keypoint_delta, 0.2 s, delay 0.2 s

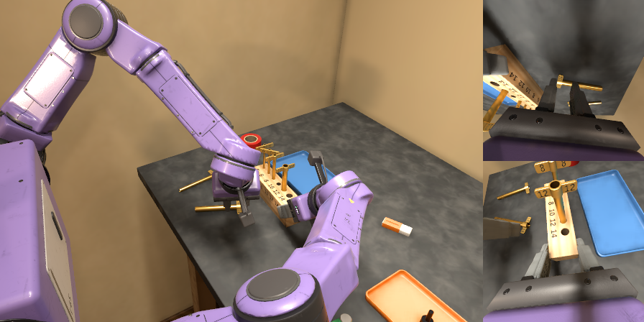R 115 615 671, -32 70 64, 89 0 45, 50. L -15 609 679, -1 90 43, -100 2 -6, 28. Camera 658, 0 59 81, 100 1 0

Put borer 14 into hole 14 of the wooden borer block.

R500500500507500504493500496 L506521507500499499500499499
